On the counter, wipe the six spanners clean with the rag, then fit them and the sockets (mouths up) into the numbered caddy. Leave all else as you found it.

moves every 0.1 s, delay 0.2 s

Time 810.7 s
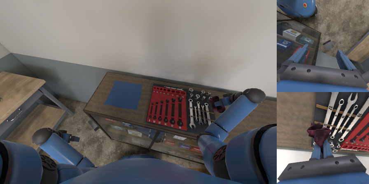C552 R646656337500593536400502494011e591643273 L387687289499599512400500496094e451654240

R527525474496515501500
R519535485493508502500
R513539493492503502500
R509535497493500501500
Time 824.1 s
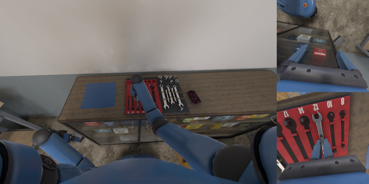C552 R500676365500600500400500495012e533637295 L387687289499599512400500496094e451654240

hold
R500499501500501500500
hold
hold
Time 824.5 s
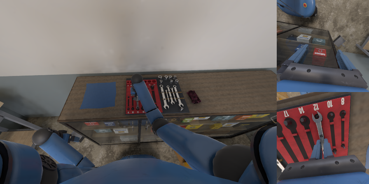C552 R500676366500600500400500495012e533637295 L387687289499599512400500496094e451654240

hold
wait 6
R500501500
R500502500
R500504500
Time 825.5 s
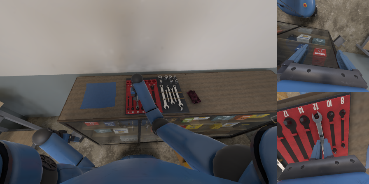C552 R500676366500600500400500496012e533637295 L387687289499599512400500496094e451654240

R500505500
R500505500
R500504500
R500504500
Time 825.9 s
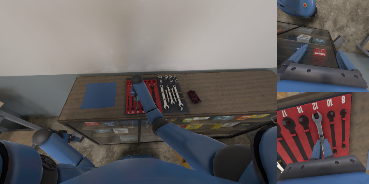C552 R500678366500600500400500496012e533637295 L387687289499599512400500496094e451654240

R500503500
R500502500
hold
hold
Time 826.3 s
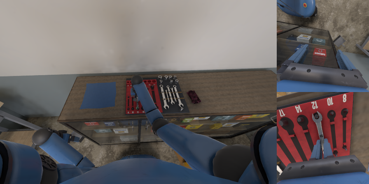C552 R500680366500600500400500496012e533637295 L387687289499599512400500496094e451654240

R500500500500500500512
hold
hold
hold
hold
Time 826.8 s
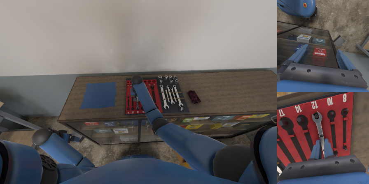C552 R500680366500600500400500496024e533637295 L387687289499599512400500496094e451654240

hold
R500496499
R500490499
R505488501500500500506
R516489503
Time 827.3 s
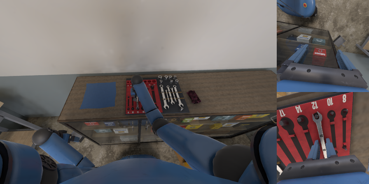C552 R500678366500600500400500496024e533637295 L387687289499599512400500496094e451654240

R529493506
R543497509
R553499511
R556500511
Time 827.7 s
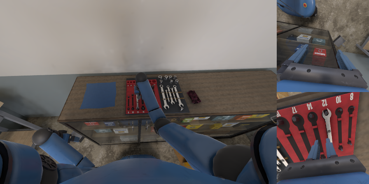C552 R512674369500600500400500496030e538638296 L387687289499599512400500496094e451654240

R556500511
R555500511
R554500510500499499500
R552500510
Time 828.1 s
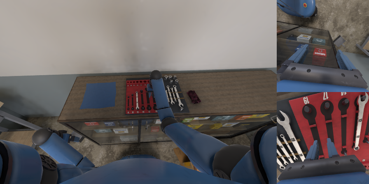C552 R536675374499600500400499496030e548639298 L387687289499599512400500496094e451654240

R545501509
R530505506
R516507503
R506504501
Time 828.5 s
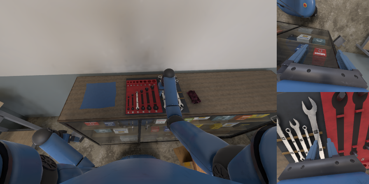C552 R555676377500600500400500495030e555637300 L387687289499599512400500496094e451654240

hold
hold
hold
R500505500
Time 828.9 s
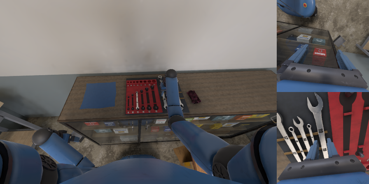C552 R557677378500600500400500495030e556637300 L387687289499599512400500496094e451654240

R500511500
R500512500
R500511500
R500506500
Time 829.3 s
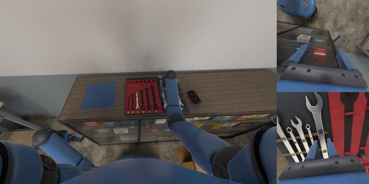C552 R557680378500600500400500495030e556638299 L387687289499599512400500496094e451654240

hold
hold
R500500499500500500470
hold
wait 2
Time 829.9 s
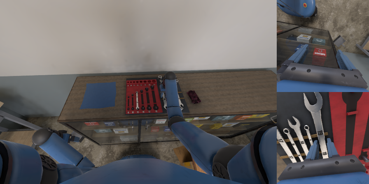C552 R557682378500600500400500495030e556638299 L387687289499599512400500496094e451654240

hold
hold
hold
hold
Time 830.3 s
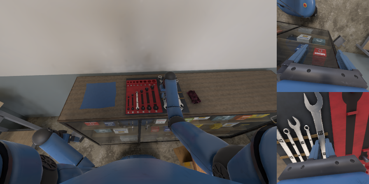C552 R557682378500600500400500495020e556638299 L387687289499599512400500496094e451654240

R500494500
R500484500
R492480500
R479483498
R467489497500501500500
R458494496
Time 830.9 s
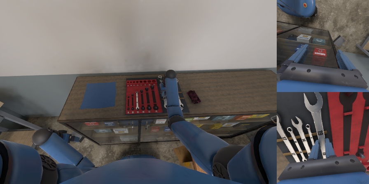C552 R554677377500600500400500495020e554637300 L387687289499599512400500496094e451654240

R460499497
R472503498
R485504499
R495502499
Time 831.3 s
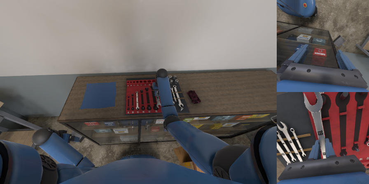C552 R538675376501600500400501496020e548637300 L387687289499599512400500496094e451654240

R500500499
hold
hold
hold
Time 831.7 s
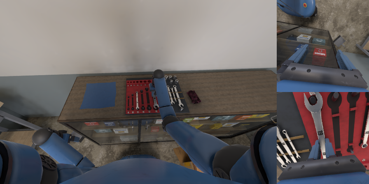C552 R536676376500600500400500496020e547637299 L387687289499599512400500496094e451654240

R500500500
R500502500
R500503500
R500503499
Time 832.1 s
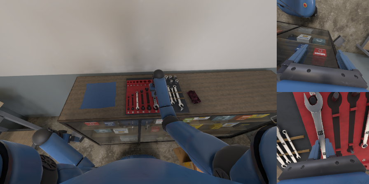C552 R536677376500600500400500496020e548637299 L387687289499599512400500496094e451654240

R500503499
R500504500
R500504500
R500504499
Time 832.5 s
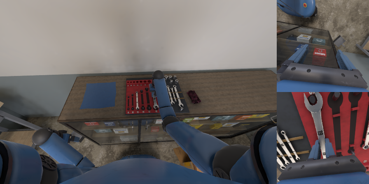C552 R536678376500600500400500496020e547638299 L387687289499599512400500496094e451654240

R500503499
R500502500
hold
hold
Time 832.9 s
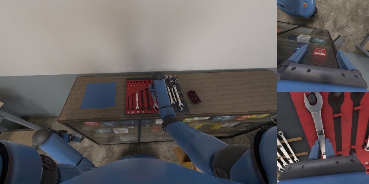C552 R536680376500600500400500496020e548638298 L387687289499599512400500496094e451654240

hold
R500500500500500501511
hold
R500500499500500500500
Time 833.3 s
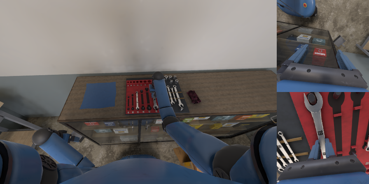C552 R536680376500600500400500496020e548638299 L387687289499599512400500496094e451654240

hold
hold
R500500500
R500496500
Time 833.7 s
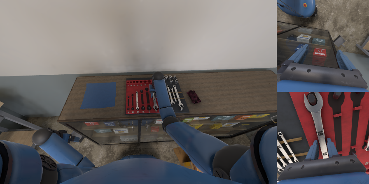C552 R536680376500600500400500496031e548638298 L387687289499599512400500496094e451654240

R501488500
R506485500500500500486
R514488501
R527492502
R541496503
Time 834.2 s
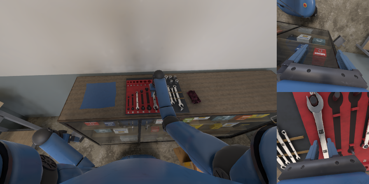C552 R538676376500600500400500496031e549637299 L387687289499599512400500496094e451654240

R548499503
R548500503
R540503502
R526506501
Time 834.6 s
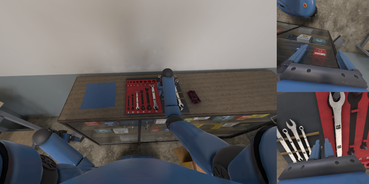C552 R555675377499600500400499496017e557637300 L387687289499599512400500496094e451654240

R513506501
hold
hold
hold
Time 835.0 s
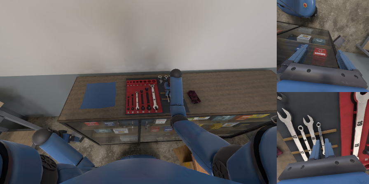C552 R565677378499600500400499496017e560637300 L387687289499599512400500496094e451654240

hold
R500506500
R500511500
R500512499
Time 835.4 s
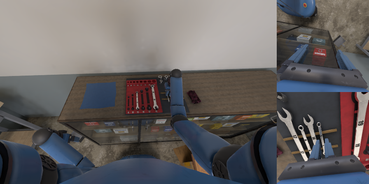C552 R565677378500600500400500496017e560637300 L387687289499599512400500496094e451654240

R500510499500500500484
R500507500
hold
hold
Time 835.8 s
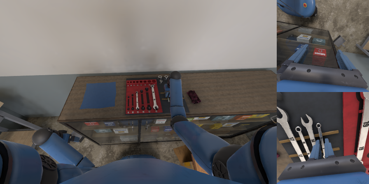C552 R565682378500600500400500496017e560638299 L387687289499599512400500496094e451654240

hold
hold
R500497500
R499488499500499500500
R496479499500496500500
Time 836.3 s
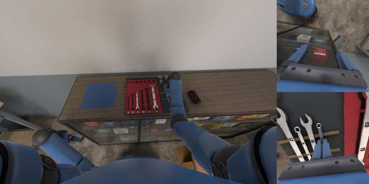C552 R565682378500600500400500496007e560638299 L387687289499599512400500496094e451654240

R485481497500484500500
R473488494500471500500
R464495492500462500500
R459499491500457500500
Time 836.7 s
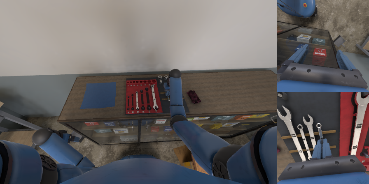C552 R561675377500600500402500478007e557638299 L387687289499599512400500496094e451654240

R458500491500454500500
R457500491500453500500
R458500491500454500500
R458500491500454501500
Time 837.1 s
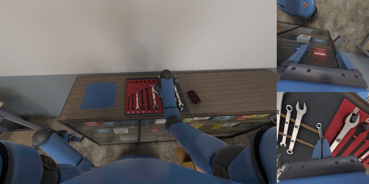C552 R543675373500600500437500423007e550639297 L387687289499599512400500496094e451654240

R458500491500454501500
R458500491500454500500
R457499491500454500500
R457499491500454500500
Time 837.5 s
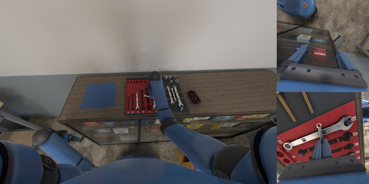C552 R524675369500600500502500400007e542640295 L387687289499599512400500496094e451654240

R458500491500454500500
R458500491500454501500
R458499491500454501500
R458499491500454500500
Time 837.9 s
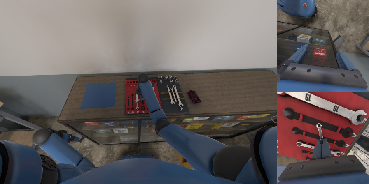C552 R505675365501600500566500425007e534638294 L387687289499599512400500496094e451654240

R460500492500457500500
R465502493500462501500
R475505494500473501500
R485507497500484500500
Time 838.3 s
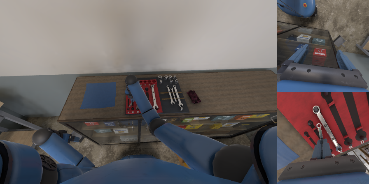C552 R487675361500600500598500483007e526635295 L387687289499599512400500496094e451654240

R494505499500492500500
R499501499
hold
hold
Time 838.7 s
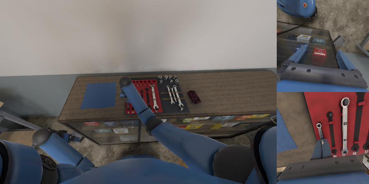C552 R481677360500600500600500505007e525634295 L387687289499599512400500496094e451654240

hold
hold
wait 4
R500501500
R501502501
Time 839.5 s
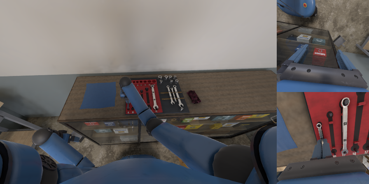C552 R482677360500600500600500505007e525634295 L387687289499599512400500496094e451654240

R501503501
R500503500
R500504499
R500504499
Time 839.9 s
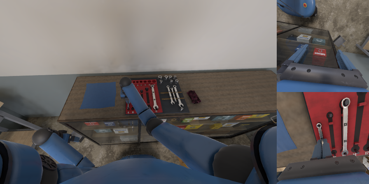C552 R482678360500600500600500505007e525635295 L387687289499599512400500496094e451654240

R500504500
R500504500
hold
hold
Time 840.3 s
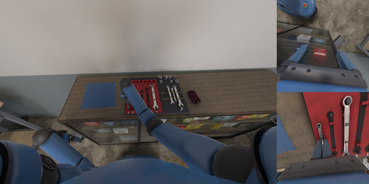C552 R482680360500600500600500505007e525635294 L387687289499599512400500496094e451654240

hold
R500500500500500500512
hold
hold
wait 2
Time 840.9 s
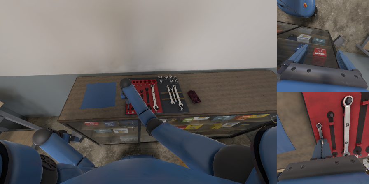C552 R482681360500600500600500505014e525635294 L387687289499599512400500496094e451654240

hold
R500496499
R500489499
R504485501500505500503
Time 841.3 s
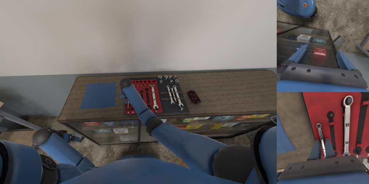C552 R482680360500600500600500505019e525635294 L387687289499599512400500496094e451654240

R514487503500513500500
R525491506500524500500
R537496508500536500500
R544499510500544500500
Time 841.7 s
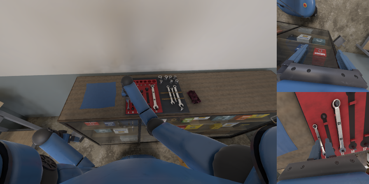C552 R488675362500600500599500484022e528635295 L387687289499599512400500496094e451654240

R547501510499547500500
R547500511500547500500
R547500511500547500500
R547500510500547499500
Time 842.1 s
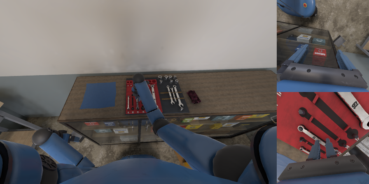C552 R507675366499600500566501425022e536638295 L387687289499599512400500496094e451654240

R547499511500547499500
R547500511500547500500
R547500510500547500500
R547500510500547500500
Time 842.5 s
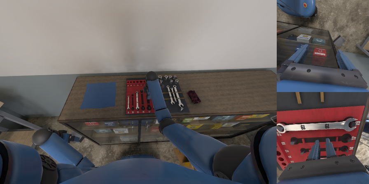C552 R528675371500600500500500400022e545639296 L387687289499599512400500496094e451654240

R547500511500547500500
R547500511500547499500
R547499511499547499500
R546499510500546500500
